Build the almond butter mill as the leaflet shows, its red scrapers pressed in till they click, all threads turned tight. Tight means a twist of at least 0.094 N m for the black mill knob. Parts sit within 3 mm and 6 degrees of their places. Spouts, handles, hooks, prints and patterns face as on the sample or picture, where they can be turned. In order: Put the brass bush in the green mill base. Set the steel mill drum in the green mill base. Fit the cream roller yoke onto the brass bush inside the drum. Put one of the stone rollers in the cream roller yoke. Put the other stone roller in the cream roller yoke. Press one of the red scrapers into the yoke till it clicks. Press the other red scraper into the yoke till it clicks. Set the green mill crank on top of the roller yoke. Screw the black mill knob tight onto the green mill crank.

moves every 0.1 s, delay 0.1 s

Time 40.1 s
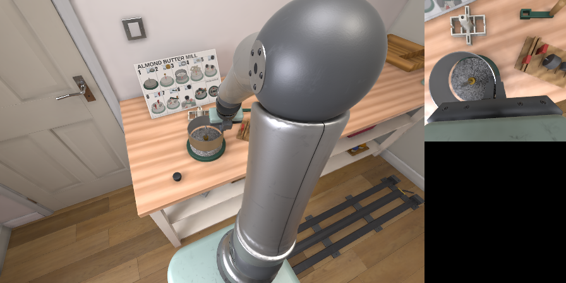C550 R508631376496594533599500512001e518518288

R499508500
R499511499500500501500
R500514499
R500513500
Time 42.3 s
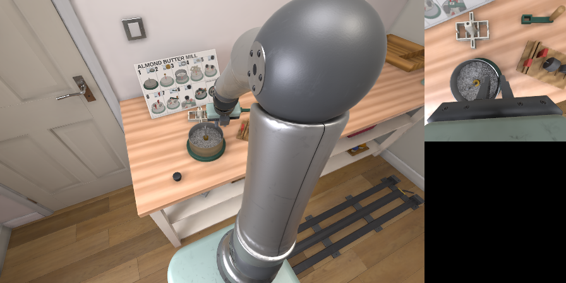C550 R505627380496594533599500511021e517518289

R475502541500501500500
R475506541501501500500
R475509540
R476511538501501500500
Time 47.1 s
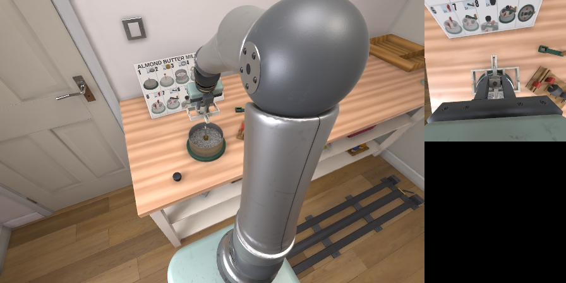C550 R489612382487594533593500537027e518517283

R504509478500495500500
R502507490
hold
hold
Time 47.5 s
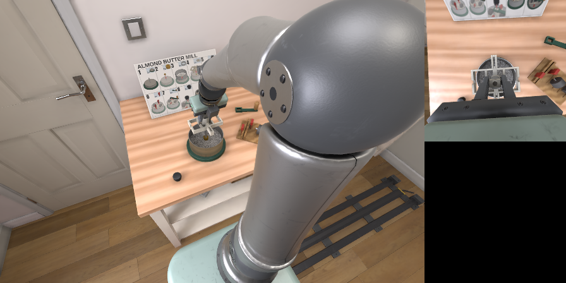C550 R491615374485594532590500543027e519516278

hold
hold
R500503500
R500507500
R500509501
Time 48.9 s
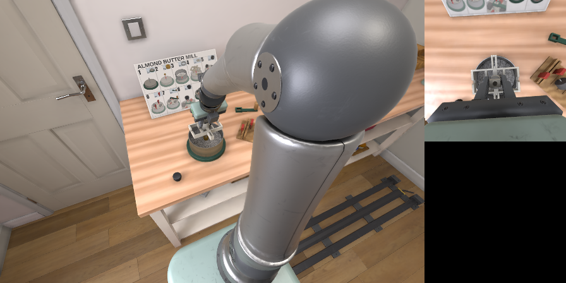C550 R491621374485594532590500543027e518517282

R500515500
R500521500
R500523500
R501519500
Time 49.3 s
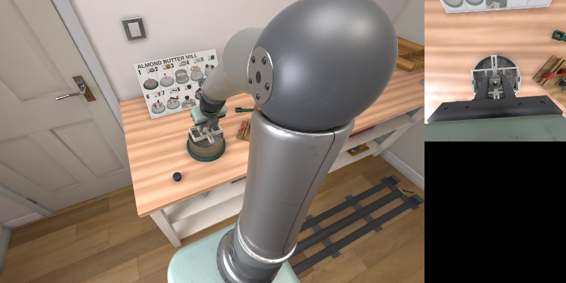C550 R491627374485594532590500543027e517517286

R501512500
R500506499
hold
hold
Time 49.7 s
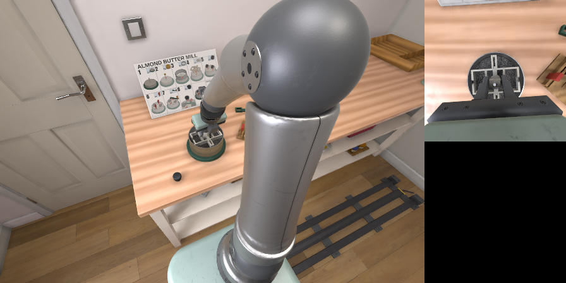C550 R491633374485594532590500543027e517518290

R500500500
R500500500500500500515
hold
hold
hold
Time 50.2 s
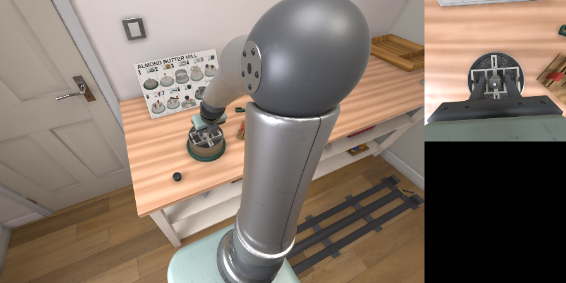C550 R491633374485594532590500543042e517518289

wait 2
R502491497
R504480494
R508471491500505500500
R513469491499511500500
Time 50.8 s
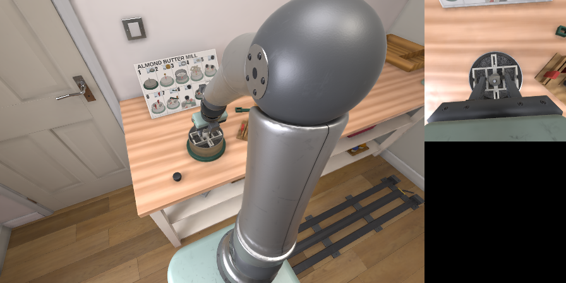C550 R492629372485594532590500543042e518517285

R520474495499515500500
R527483500499517500500
R532492505499517500500
R536499507500517500500
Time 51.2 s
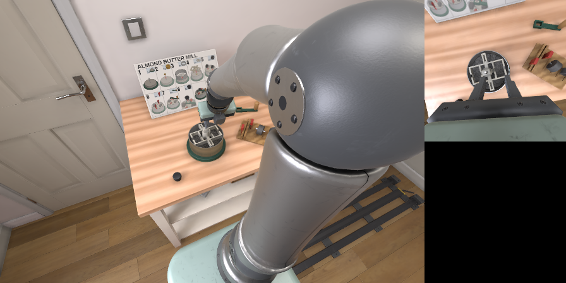C550 R502617371493594534598500520042e520516274

R540505511500517500500
R543509513499517500500
R544513516499517499500
R545516516500518499500
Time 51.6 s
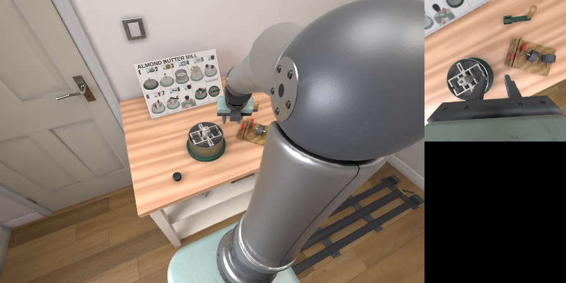C550 R518619375500594534600501497042e521516278

R545518516500518500500
R544518516500517500500
R541519515500516500500
R536520515500515500500
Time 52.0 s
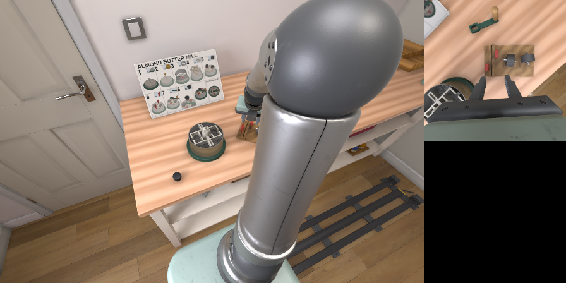C550 R540628383510594531594500467042e523519294

R526518511500513499500
R515514507500509499500
R506507503
R502503502500501500500
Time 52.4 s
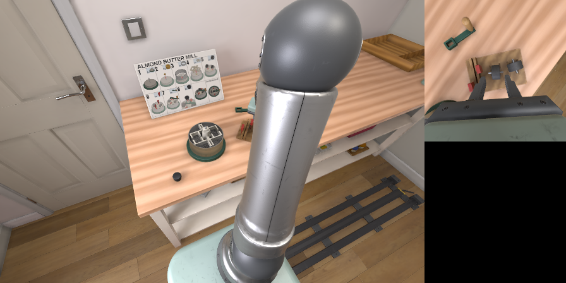C550 R550635387516594529588500452042e523522303

R500500500
hold
hold
R501509503
R503518506
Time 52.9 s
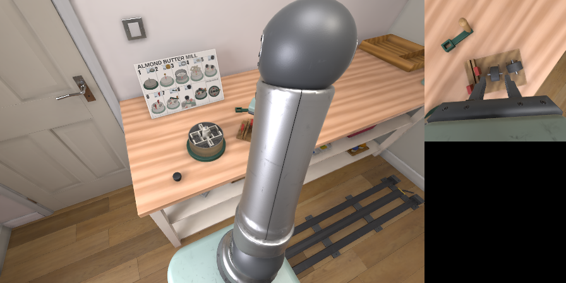C550 R550636387516594529588500452042e523522304

R503519506e505507516
R502514504e505505512
R502509502
R500506502
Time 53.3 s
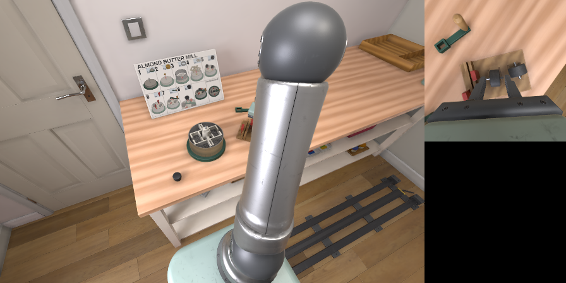C550 R551643389516594529587500452042e525525309

R500503501
hold
hold
R500500499500501500460
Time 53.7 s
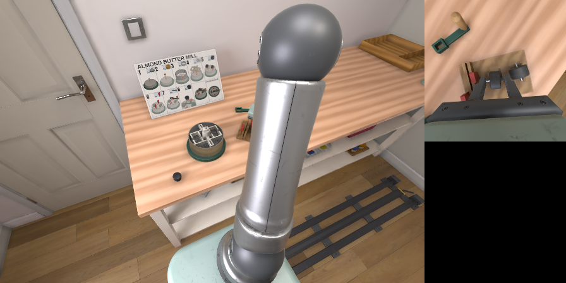C550 R551644390516594529588500452042e525525311

R500500500500501500460
R500500500500500500467
hold
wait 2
R500489500
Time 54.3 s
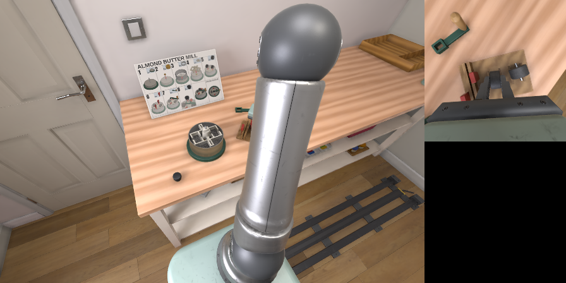C550 R551644390516594529587500451023e525525311

R499478499500499500500
R490467497500495500500
R480462495500490500500
R469464491500487500500
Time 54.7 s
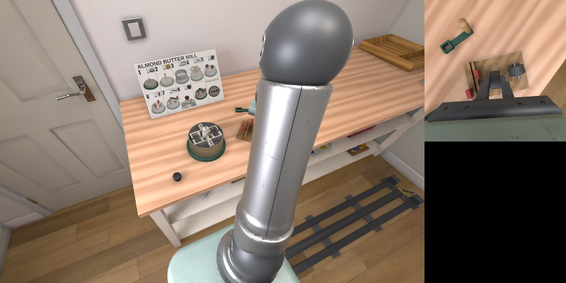C550 R548634389515594529590500456023e524521300

R461471488500486500500
R456476487500487500500
R454478486500487500500
R454480486500487500500
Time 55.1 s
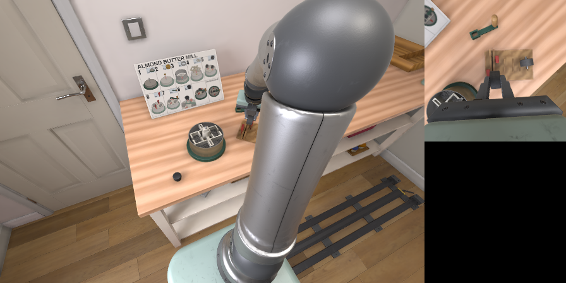C550 R531621384508594532597500475023e521517286

R454482486500487500500
R453483486500487501500
R452484485500487501500
R451488485500486500500
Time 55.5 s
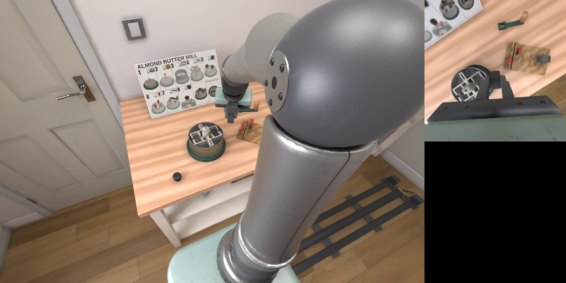C550 R513614378503594533600500493023e520516279

R451492485499485500500
R454500486499484500500
R459509488500483501500
R469521492500482501500
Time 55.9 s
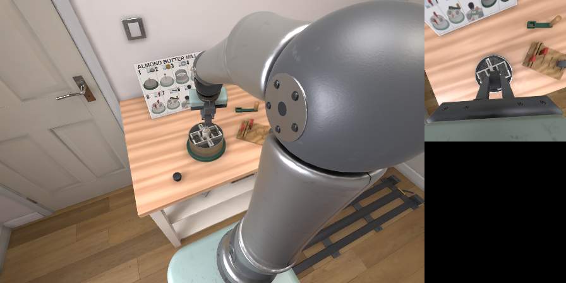C550 R489611371494594532598500519023e519516275

R479530494500484500500
R490529497500488500500
R498523499500492500500
R501512500
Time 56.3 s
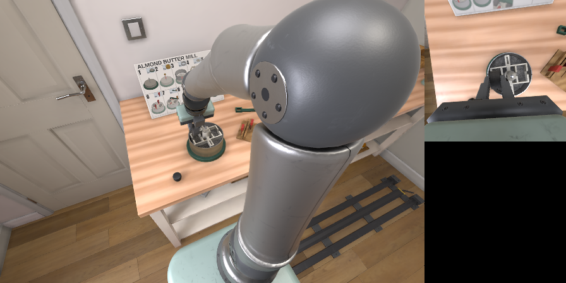C550 R481623369487595530592500540023e517517282

hold
hold
R500500501
hold
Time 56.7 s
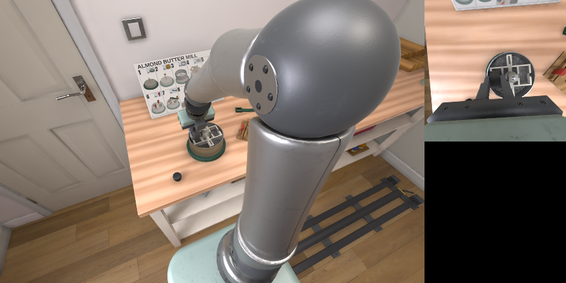C550 R481625369487595530591500541023e517517283

hold
hold
R502503501
R503506502
R503511501
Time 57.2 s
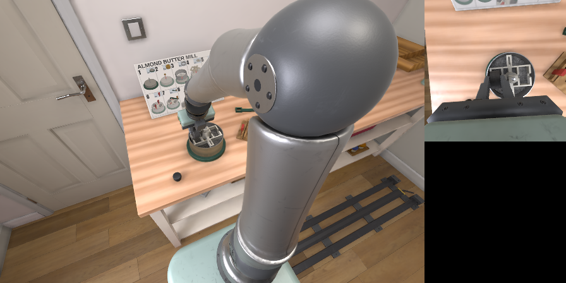C550 R482626369487594530591500541023e516517284

R501513500
R500513500
R500511499
R500509500
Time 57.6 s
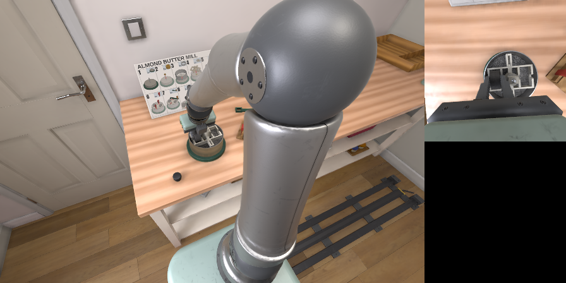C550 R482631369487595530591500541023e516518287

R500508500
R500505500
hold
hold
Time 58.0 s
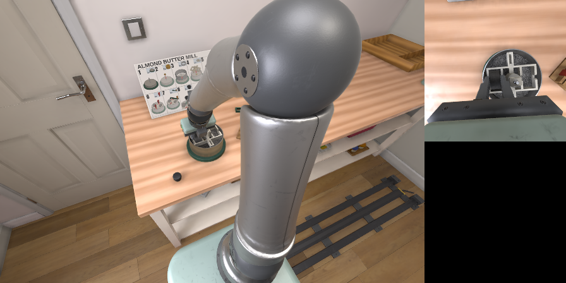C550 R482634369487594530591500541023e515518289

R500500500500500500510
R500500500500500500503
hold
hold
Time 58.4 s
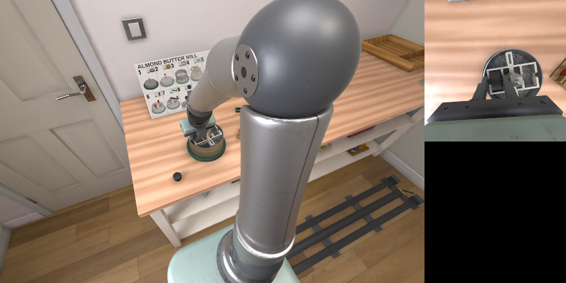C550 R482634369487594530591500541026e515518289

hold
hold
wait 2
R501490497
R504478493500499500500
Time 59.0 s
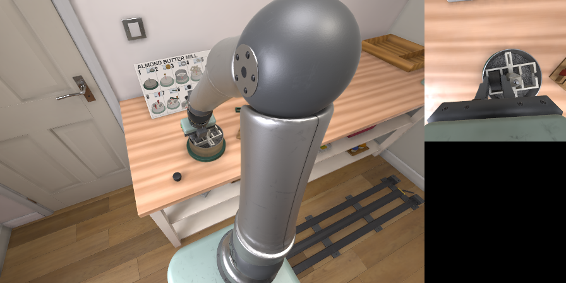C550 R482633369487595530591500541026e515518287

R513468491500494500500
R523465493500488500500
R535473498500485500500
R544485504500484500518
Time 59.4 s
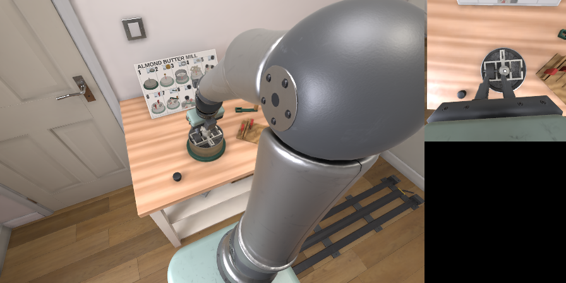C550 R492619366482594528584500554026e520516275

R550495508499484500500
R551501510500485500500
R551505512500485500500
R550508512500486500500
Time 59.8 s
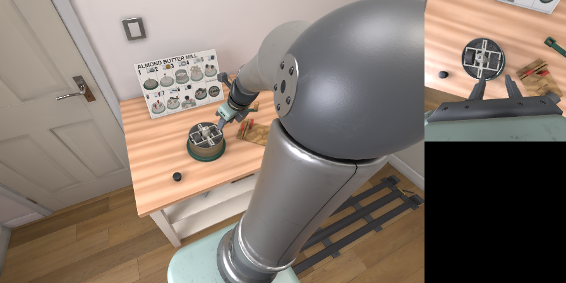C550 R515619370476594523569501572044e522516280

R550509513500487499500
R550510513500487499500
R550511514500487500500
R549512514500487500500
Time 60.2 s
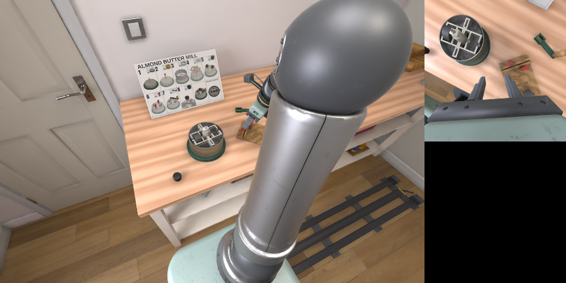C550 R534622375472594518555501583044e525518290

R549513513501487499500
R549514513501487499500
R547515513500487500500
R543517513500487500500
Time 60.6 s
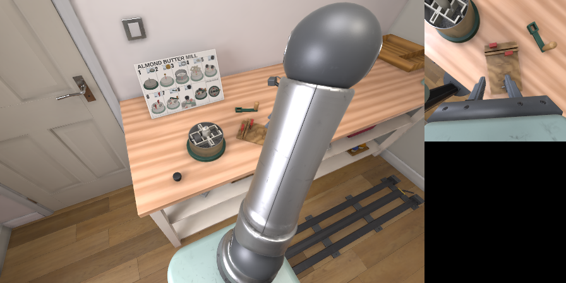C550 R558629382469594511535500594044e535526310

R531517510500489500500
R518515506500492500500
R508509503
hold
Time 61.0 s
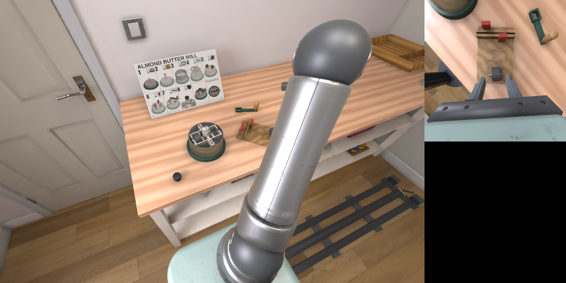C550 R568635385467594507523501597044e541532318

hold
hold
hold
R497509501
R494518501500499500500
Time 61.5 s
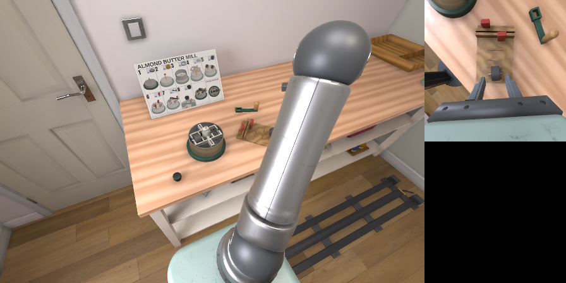C550 R568636385468594508524500597044e542532319

R493519501
R495514501
R496510501
R497506501
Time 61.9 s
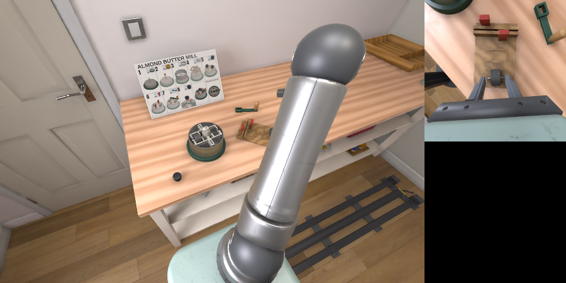C550 R566643385468594507523500597044e543534321

hold
hold
R500500500500500500460
R500500500500500500460
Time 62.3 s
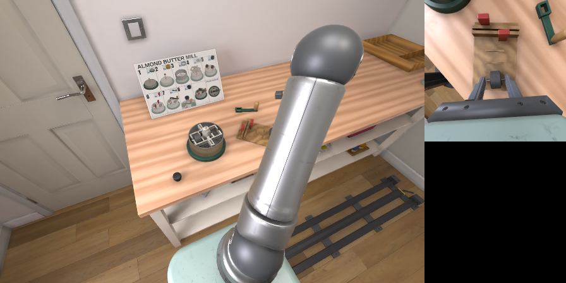C550 R565644386468594507523500597044e543534322

R500500500500500500469
hold
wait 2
R501489500
R498478500500501499500
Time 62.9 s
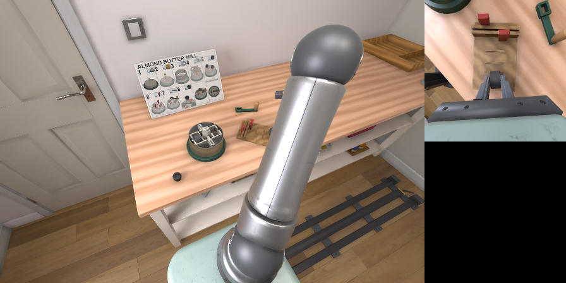C550 R565644385467594507523501597023e543534322

R486473499501507499500
R472473498500513500500
R461477496500516501500
R454483495500517501500
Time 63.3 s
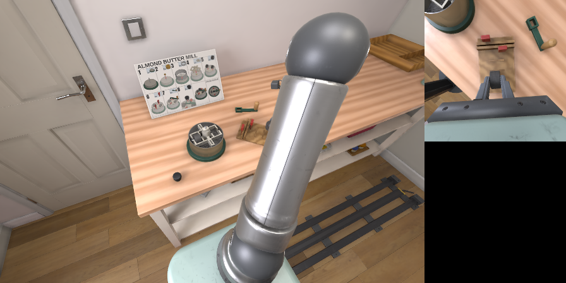C550 R557632385470595512536500593023e537529314

R451486494500517500500
R450487494500517500500
R450489495500516500500
R450490495499516500500
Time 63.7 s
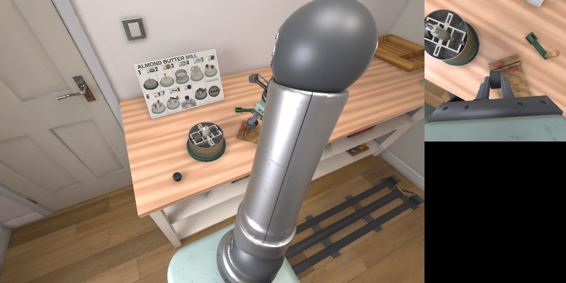C550 R532626382474594521561499579023e525520298

R450491495499517501500
R450492494500518501500
R453495494500517500500
R457499495500516500500
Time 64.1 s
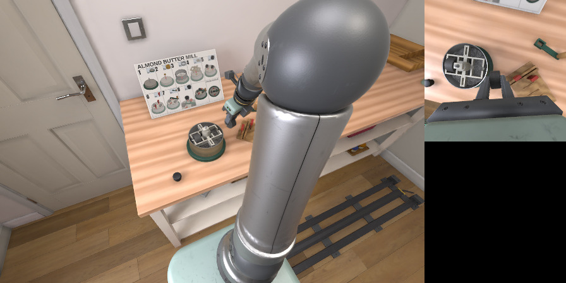C550 R513623380479594526578500563023e521518290

R469504496500514501500
R482506497500510501500
R493505499
R498502500500501500500
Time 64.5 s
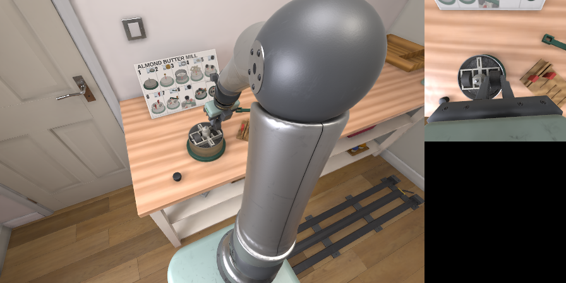C550 R501625379484594529588500548023e518518288

hold
hold
hold
R498503499
R497506499
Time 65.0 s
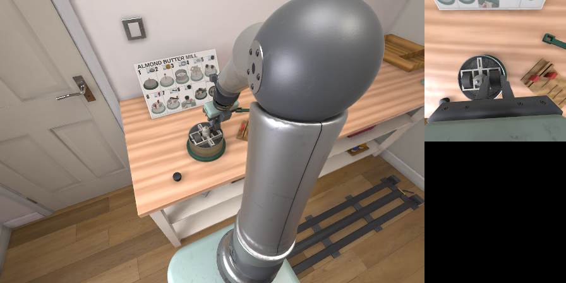C550 R501625379484594529588500548023e518518288

R498511499
R499514499
R500513500
R500511500500501500500
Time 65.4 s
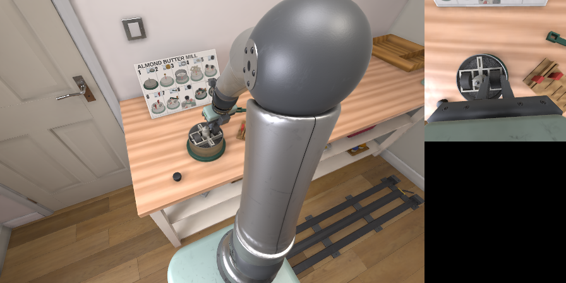C550 R500630378484594529588500548023e517518290

R500509500
R500508500
hold
R500501500
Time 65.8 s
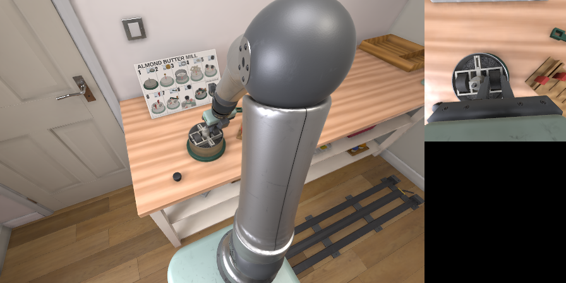C550 R500634378484594529588500547023e516519293

R500500500
hold
R500500500500500500510
R500500500500500500503
hold
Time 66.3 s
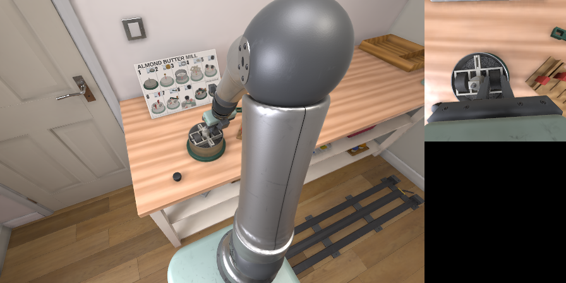C550 R500634378484594529588500547029e516519294

hold
hold
hold
hold
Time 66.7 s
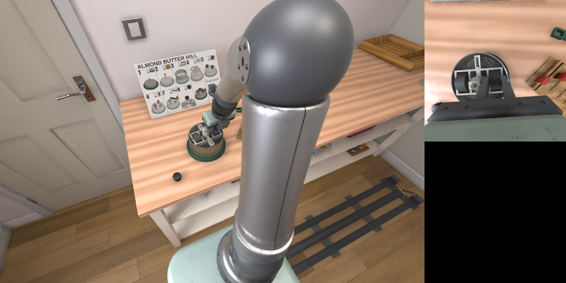C550 R500634378484594529588500547026e516519294

hold
R502490497
R504481494500501500500
R509478494498505500500
R514482498495511499500
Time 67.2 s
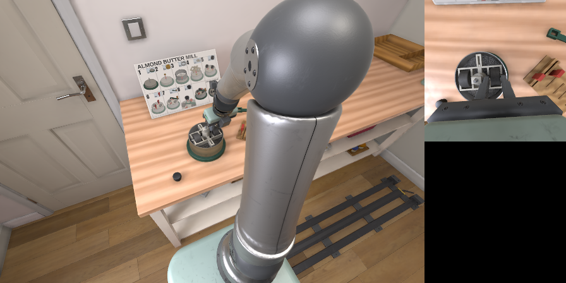C550 R501629377484594529589501546026e517518290

R519489504494514498500
R522496509493516498505
R524502512493517499500
R526504513493517499500
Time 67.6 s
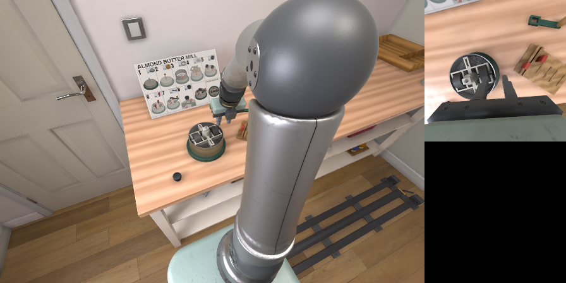C550 R511625379493597521598502522031e518518291

R527505514493516499500
R527507515493516499500
R526509514493516499500
R524510513493516499500
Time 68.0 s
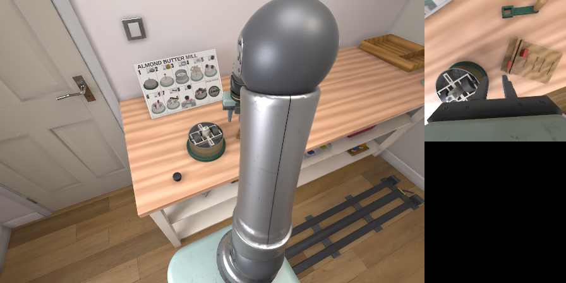C550 R523628386498599511600502497031e516522303

R521512512493516499500
R517513509494515500500
R511512505495512500500
R506510502496509500500
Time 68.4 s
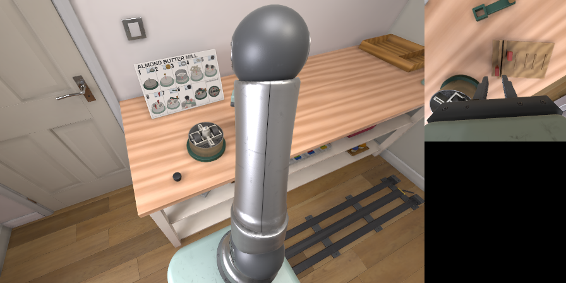C550 R531633389500600501597500474031e516527313

R502506501
hold
R500500500
hold
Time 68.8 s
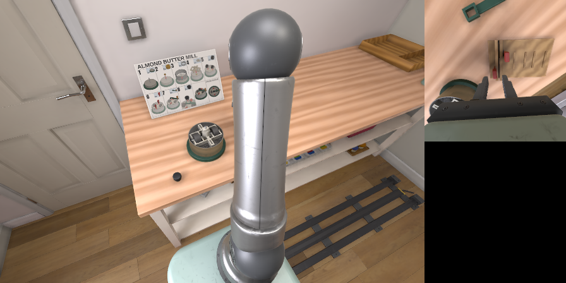C550 R531635390500600500596500471031e515528315

hold
hold
R499510500500501500500
R499519500
R500520500500501500500
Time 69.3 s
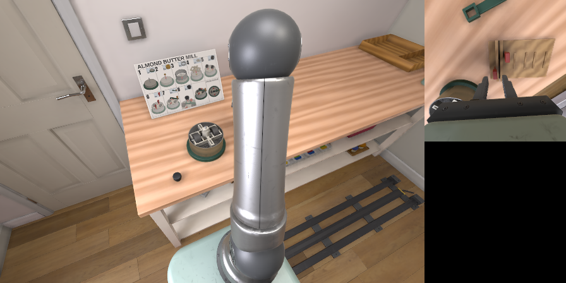C550 R531637390500600500595500470031e515528316

R500516500
R500511500
R500507500
hold
